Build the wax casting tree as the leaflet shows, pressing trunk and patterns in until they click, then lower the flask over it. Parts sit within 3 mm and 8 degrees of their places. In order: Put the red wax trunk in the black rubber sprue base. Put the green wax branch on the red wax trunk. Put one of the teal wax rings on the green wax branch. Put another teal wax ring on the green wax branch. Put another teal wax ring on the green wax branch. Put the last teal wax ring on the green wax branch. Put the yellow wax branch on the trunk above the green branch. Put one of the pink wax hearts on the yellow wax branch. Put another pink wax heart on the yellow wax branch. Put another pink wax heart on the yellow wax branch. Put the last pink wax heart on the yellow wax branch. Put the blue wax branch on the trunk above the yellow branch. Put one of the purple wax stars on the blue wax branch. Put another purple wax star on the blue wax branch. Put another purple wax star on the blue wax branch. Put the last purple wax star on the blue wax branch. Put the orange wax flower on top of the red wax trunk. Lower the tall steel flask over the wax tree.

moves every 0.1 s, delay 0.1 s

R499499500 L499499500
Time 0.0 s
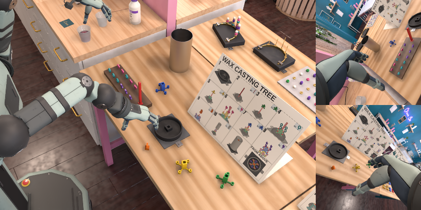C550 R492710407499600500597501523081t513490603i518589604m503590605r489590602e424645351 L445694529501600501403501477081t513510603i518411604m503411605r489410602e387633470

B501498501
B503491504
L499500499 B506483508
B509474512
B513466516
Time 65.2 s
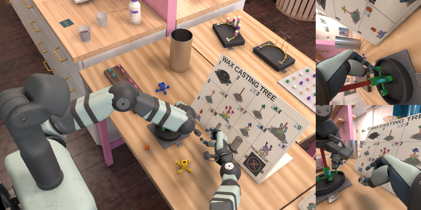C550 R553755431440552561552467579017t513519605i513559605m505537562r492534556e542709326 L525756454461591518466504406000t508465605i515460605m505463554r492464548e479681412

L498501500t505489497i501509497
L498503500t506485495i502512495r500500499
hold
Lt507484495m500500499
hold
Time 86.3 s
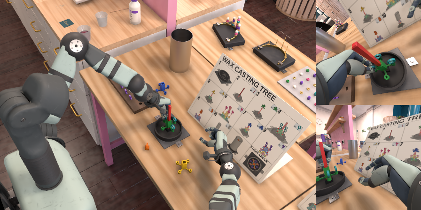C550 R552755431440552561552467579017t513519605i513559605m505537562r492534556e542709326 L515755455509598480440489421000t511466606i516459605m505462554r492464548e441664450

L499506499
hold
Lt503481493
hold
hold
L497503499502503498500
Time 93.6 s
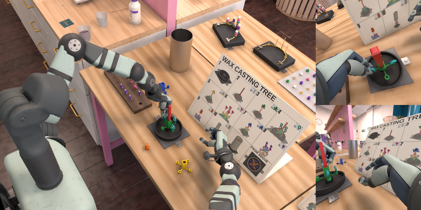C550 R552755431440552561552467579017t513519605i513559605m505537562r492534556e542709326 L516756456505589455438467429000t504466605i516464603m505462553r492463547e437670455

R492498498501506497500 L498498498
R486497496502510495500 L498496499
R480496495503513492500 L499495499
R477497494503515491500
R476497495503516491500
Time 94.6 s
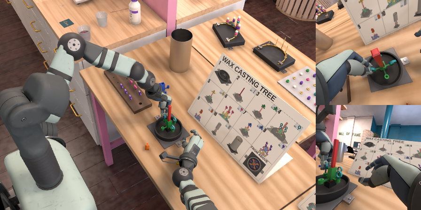C550 R536753428486555582569446548017t513519605i513559605m505537562r492534556e543704322 L515755456504589455438467429000t505465605i515463604m505462553r492463547e436669455

R478498495503516491500
R482499496503513493500e487529532
R483501498502509495500e486536524
R482501500502507496500e485560504
R488499498502508495500e481577487 Lt512483495i502512494
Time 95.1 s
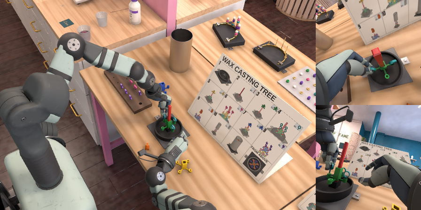C550 R525752427514551585570434528017t513519605i513559605m505537562r492534556e538719336 L515755456504589455438467429000t505465605i515463604m505462553r492463547e436669455

R496499495502508495500e476570483
R498498495501507496500e477550488
R498499496501504497500e484528493
Re492514495
hold
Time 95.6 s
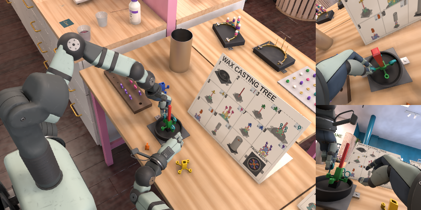C550 R523752426526549583569430520017t513519605i513559605m505537562r492534556e527749330 L515755456504589455438467429000t505465605i515462604m505462553r492463547e436669455

R500499499e498505497
hold
hold
R499499499500500500500
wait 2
L500500499
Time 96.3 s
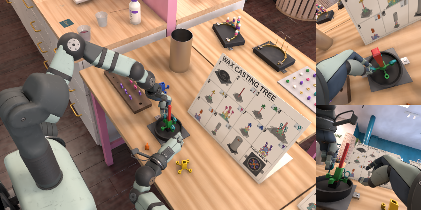C550 R523752426526549583569430519017t513519605i513559605m505537562r492534556e526751329 L515755456504589455438467429000t505466605i515462604m505462553r492463547e436669455

hold
L500501498
L499503498
L499505499
L499504499
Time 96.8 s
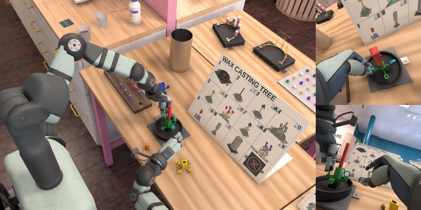C550 R523752426526549583569430519017t513519605i513559605m505537562r492534556e526751329 L515756456504589455438467429000t505466605i515463604m505462553r492463547e437669455

L499504499
hold
hold
L499499498501500500500
L498495498502500499500
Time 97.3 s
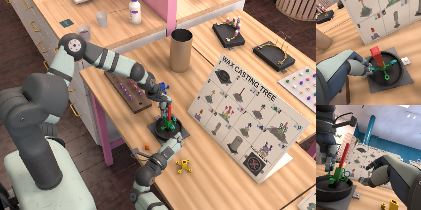C550 R523752426526549583569430519017t513519605i513559605m505537562r492534556e526751329 L516756456505589455438467429000t505466605i515463603m505462553r492463547e437670455

L499494498506500497500e497497500
L499496497510500496500e498497499
L499498497510500496500
L499499498508500497500
L500499498505500498500
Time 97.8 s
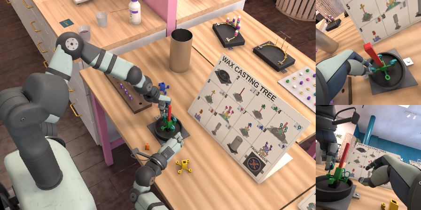C550 R523752426526549583569430519017t513519605i513559605m505537562r492534556e526751329 L515755456509593465436479426000t505466605i515463604m505462553r492463547e435668454

hold
L499499499
hold
hold
hold
hold
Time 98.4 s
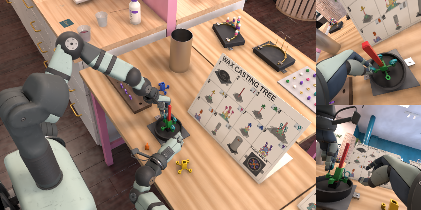C550 R523752426526549583569430519017t513519605i513559605m505537562r492534556e526751329 L515755456511595470436483425000t505466605i515463604m505462553r492463547e435667454

Lt511483495
L500499498
hold
hold
L500500499
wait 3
L499500499
L499502499
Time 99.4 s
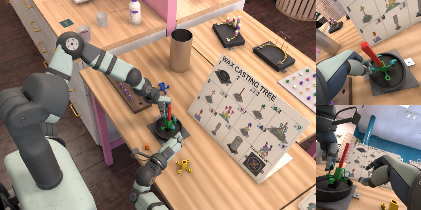C550 R523752426526549583569430519017t513519605i513559605m505537562r492534556e526751329 L516755456511595469436483425000t505466605i515462604m505462553r492463547e436667454

L499503498
L500503498
L500503499
L500503499
hold
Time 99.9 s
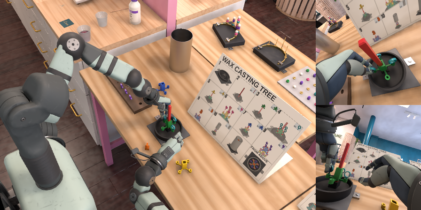C550 R523752426526549583569430519017t513519605i513559605m505537562r492534556e526751329 L515757456511595469436483425000t505466605i515462604m505462553r492463547e436668454

hold
hold
Lt505492498i501507497
Lt499500500i500501500
Lt500501500i500499500
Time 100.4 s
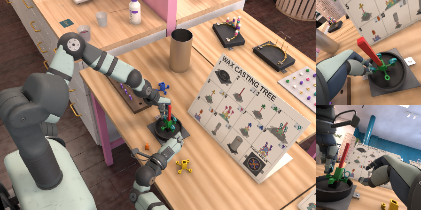C550 R523752426526549583569430519017t513519605i513559605m505537562r492534556e526751329 L516757456511595469436483425000t505466605i515462604m505462553r492463547e437668454

hold
Lt502500500i500498501
Lt502500500i500497501
Lt503504500i499492502
Lt506507499i497484502m500501504r500501504
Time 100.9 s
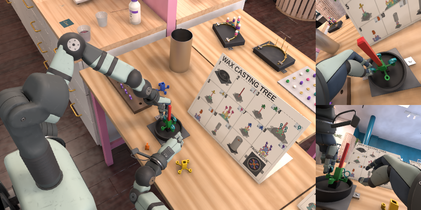C550 R523752426526549583569430519017t513519605i513559605m505537562r492534556e526751329 L516757456511595469436483425000t504468605i515463604m505462553r492463547e437668454

Lt509510498i497479500m500502506
Lt506507499i498484498m500501506r500501504
Lt502502500i499494499m500501503r500501504
Lt500499501i500501501m500500502r500501504
Lt500498501m500500502r500501503
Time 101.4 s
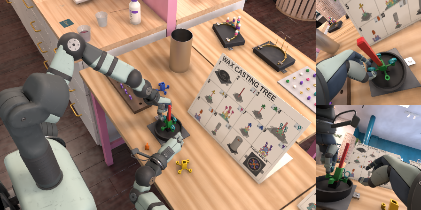C550 R523752426526549583569430519017t513519605i513559605m505537562r492534556e526751329 L516757456511595469436483425012t512477604i512443604m505464559r492465552e437668454

hold
Lm500500502
Li500501500m500499501
Lm500499501
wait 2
L499498498503500498500t501498500
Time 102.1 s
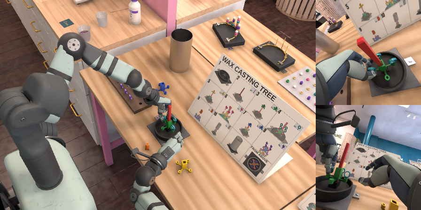C550 R523752426526549583569430519017t513519605i513559605m505537562r492534556e526751329 L516757456511595469436483425009t512476605i513446605m506463562r492466555e437668454

L498497497505501497500t501494499i501505499m500500499r500500499
L497495497508501496500t500499500i500501500m499500500r500500501
L497495497510501494500i500501500m500500501r500500501
L498496497509501495500m500500501
L498497497506501497500t500501500
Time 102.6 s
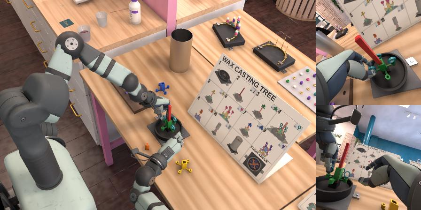C550 R523752426526549583569430519017t513519605i513559605m505537562r492534556e526751329 L515756455518597481434497425006t513473605i513448605m505463562r492466556e435667454

L499498498503501498500
hold
hold
Lt500498500
Lt500494500i500504500
hold
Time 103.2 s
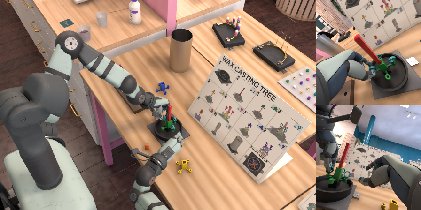C550 R523752426526549583569430519017t513519605i513559605m505537562r492534556e526751329 L515756455520597485434502425006t513474605i513448605m505463562r492466556e435666453

Lt500495500i500504500
Lt500495500i500504500
Lt500495500i500504500
Lt500496500i501505500
hold
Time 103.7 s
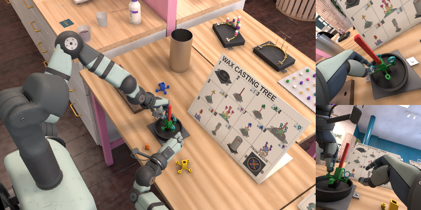C550 R523752426526549583569430519017t513519605i513559605m505537562r492534556e526751329 L515756455520597485434502425000t513466605i514454605m505463562r492466556e435666453

Lt500494498i501506498m500500499r500500499
Lt501492497i501507497m500500497r500500497
Lt501491498
Li501506498m500500497r500500498
Lm500500497r500500498
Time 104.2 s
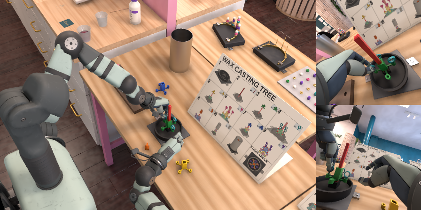C550 R523752426526549583569430519017t513519605i513559605m505537562r492534556e526751329 L515756455520597485434502425000t513464605i514456605m505463561r492466554e435666453

Lt501493497r500500498
Lm500500498r500500498
Lm500500498r500499498
L500499499501504500500
L500499499501509500500
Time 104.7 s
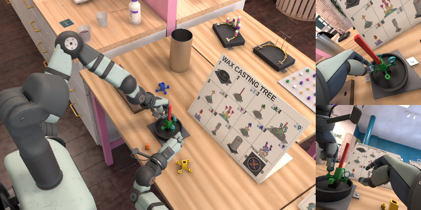C550 R523752426526549583569430519017t513519605i513559605m505537562r492534556e526751329 L515756455520597485434502425000t512463605i514455606m505463556r492466550e435666453

L499499500500511500500
L499499500500510500500t501496499i501505499m500500502r500500501
L500499499500507500500t500500499i500502500m500500504r500501503
L500499499t500503500i500499500m500500505r500501504
Lm500500503
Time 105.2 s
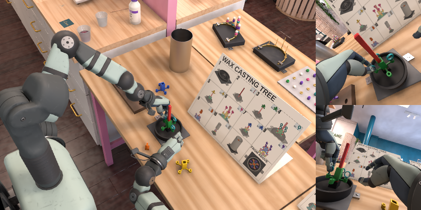C550 R523752426526549583569430519017t513519605i513559605m505537562r492534556e526751329 L515755455517597483422502437000t512464605i514455606m505463558r492465551e431668456

Lt500502500i499497500
Li499495500
Lt500503500i498490501
Lt500506500i498487500m500500501r500500501
Li499491500
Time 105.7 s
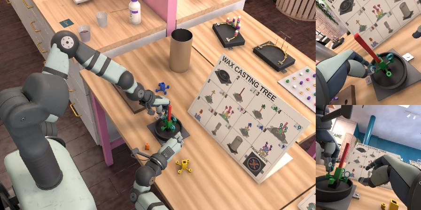C550 R523752426526549583569430519017t513519605i513559605m505537562r492534556e526751329 L515755455517597482422502437000t512468605i513454606m505463561r492466554e431668456

Li500498498m500500501r500500501
Lm500500501
Lr500500501
hold
L500495499
L500491499
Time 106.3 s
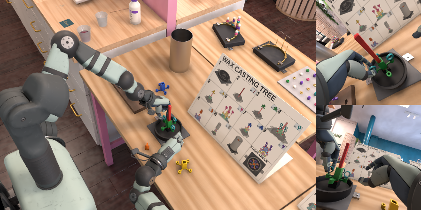C550 R523752426526549583569430519017t513519605i513559605m505537562r492534556e526751329 L515755455517597482422502437006t512474605i513448605m505463562r492466555e431668456

L500489498
L499490498
L500493499502501501500
L502496500503501503500
L504497500506503505500
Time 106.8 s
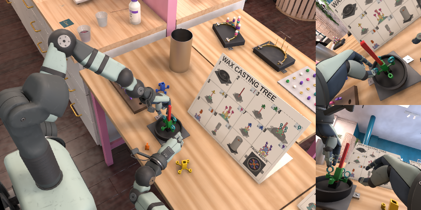C550 R523752426526549583569430519017t513519605i513559605m505537562r492534556e526751329 L515751455516597483422502438006t512474605i513448605m505463562r492466556e430665455

L506497500509505506500
L506496501510505507500
L506496501509505507500
L504497500507504505500
L502498500505503503500
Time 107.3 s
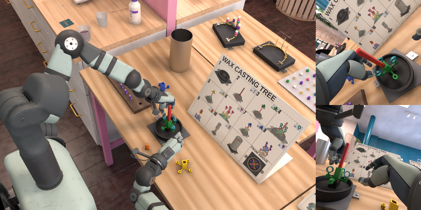C550 R523752426526549583569430519017t513519605i513559605m505537562r492534556e526751329 L517750457504600497417502444006t512474605i513448605m505463562r492466556e438661448

hold
hold
hold
hold
hold
L499502498501500500500
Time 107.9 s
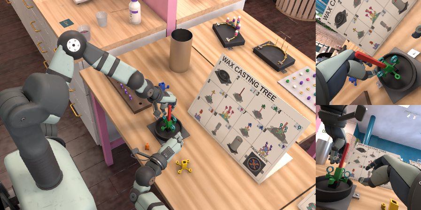C550 R523752426526549583569430519017t513519605i513559605m505537562r492534556e526751329 L518750457502600501416502446006t512474605i513448605m505463562r492466556e440661447

L498504497
L498505497
L498505498500499500500
L499504499
Lt501501500
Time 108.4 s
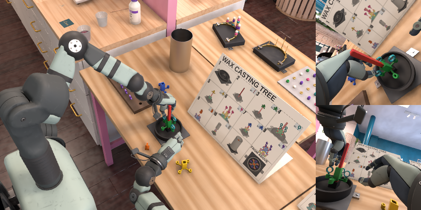C550 R523752426526549583569430519017t513519605i513559605m505537562r492534556e526751329 L518752456502600502416503446005t512473605i513448605m505463562r492466556e441661447

hold
hold
hold
L499506499
L499510499t502501500
L498513499t502502500
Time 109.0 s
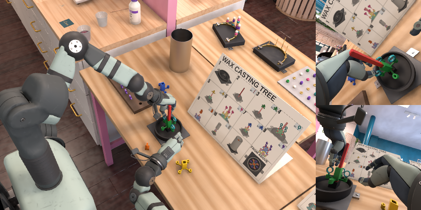C550 R523752426526549583569430519017t513519605i513559605m505537562r492534556e526751329 L518752456502600502416503446005t512473604i513448605m505463562r492466556e441662447

L498514499
hold
L499512500t504505502
L499507500t504506503
L499502500
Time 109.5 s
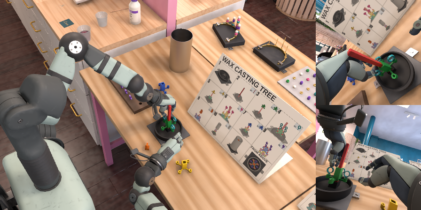C550 R523752426526549583568430519017t513519605i513559605m505537562r492534556e526751329 L518752456502600502416503446004t511471603i513448605m505463562r492466556e442662447

L499496500t505506503
L498492499t504505502
L498492498t502502501
Lt498498499
Lt497497499
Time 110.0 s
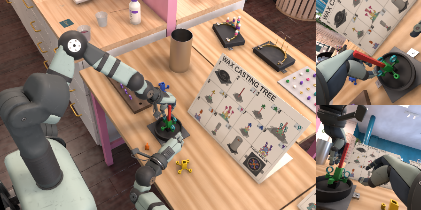C550 R523752426526549583569430519017t513519605i513559605m505537562r492534556e526751329 L518750456501600502416502446010t515478606i513448605m505463562r492466556e440660446

Lt498497499
hold
L500499499
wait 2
L499500499499499499500
L498500499497497498500
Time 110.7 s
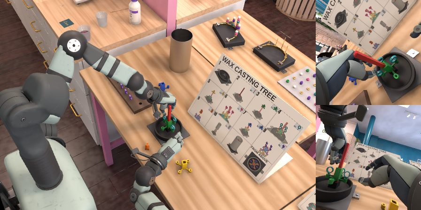C550 R523752426526549583569430519017t513519605i513559605m505537562r492534556e526751329 L518750456502600502416502446006t513474605i513448605m505463562r492466556e440660446

L495501498495495496500
L494502498493493494500
L494503498491491493500e488510514
L494504498491491493500
L496505498494494495500
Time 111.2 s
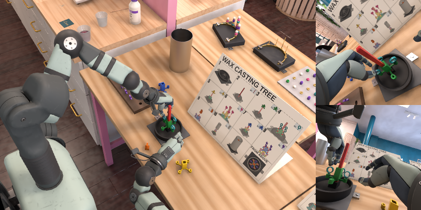C550 R523752426526549583569430519017t513519605i513559605m505537562r492534556e526751329 L516751456509599493421503438006t513474605i513448605m505463562r492466556e436663450

L497508497497497497500
L499509498
L499509499
L499505499500500500500
hold
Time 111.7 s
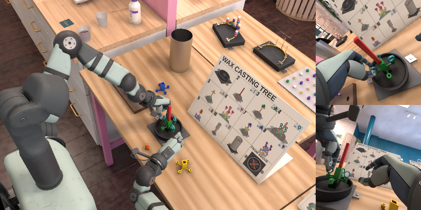C550 R523752426526549583569430519017t513519605i513559605m505537562r492534556e526751329 L515755455516598486427503432006t513474605i513448605m505463562r492466556e434666454

hold
Lt499496500i500503500
L500500499t499495500i500504500
Lt500495500i501504500
Lt500495500i500504500
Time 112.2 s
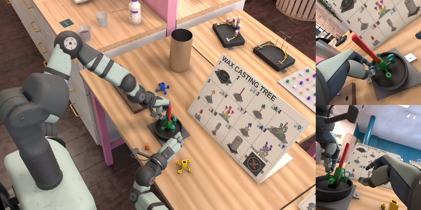C550 R523752426526549583569430519017t513519605i513559605m505537562r492534556e526751329 L515756455516598486427502432003t512471605i513450605m505463562r492466556e434666454

Lt500495500i500504500
Lt500495500i500504500
L500498499t500496500i501505500
L500496499t501495499i501504499r500500499
L500496499t501491497i502508497m500500497r500500497
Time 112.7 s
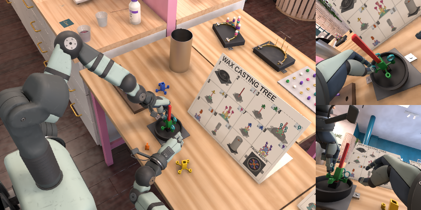C550 R523752426526549583569430519017t513519605i513559605m505537562r492534556e526751329 L515756455516598486426502432000t512465605i514455606m505463562r492466556e435666454

L499497498i501508497
Lt501491497i501508497m500500497r500500498
Lm500500497r500500498
L500499499r500500498
Lm500500497r500500498
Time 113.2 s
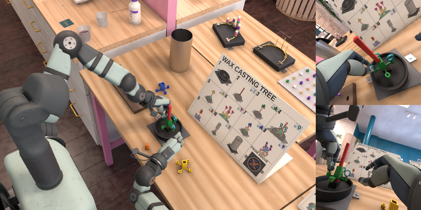C550 R523752426526549583569430519017t513519605i513559605m505537562r492534556e526751329 L515755455516598486426502432000t512464605i514456605m505463558r492466552e434666453

Lr500500498
Lm500500498r500499498
Lm500499498
L499501499r500499499
L499504499
L499504498t500497499i500504499m500501504r500501502
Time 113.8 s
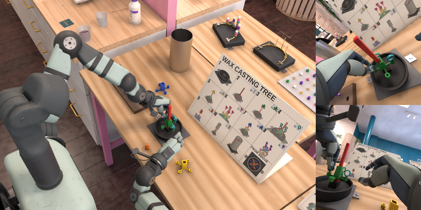C550 R523752426526549583569430519017t513519605i513559605m505537562r492534556e526751329 L515755455516598486426502432000t512464605i514456605m505462554r492465549e434666454

L499502498t500501500i500499500m500500505r500501504
Lt500504500i499497500m500500505r500501505
L499499499t500507500i499493500m500500504r500501504
Lt500508500i499493500m500501503
Lr500500502
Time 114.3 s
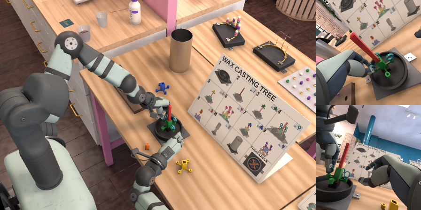C550 R523752426526549583569430519017t513519605i513559605m505537562r492534556e526751329 L515756455516598486426502432000t512467605i513452606m505463560r492466554e435667454

Li500498500m500500501
hold
hold
hold
L499492500
L497486503
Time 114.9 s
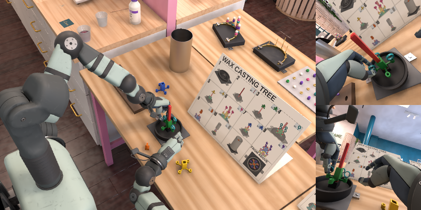C550 R523752426526549583569430519017t513519605i513559605m505537562r492534556e526751329 L515756455516598486426502432005t512473605i513448606m505463562r492466556e435667454

L488487512499500500500
L478492522499500499500
L471497532498500498500
L466500537498501498500
L465500538498501498500
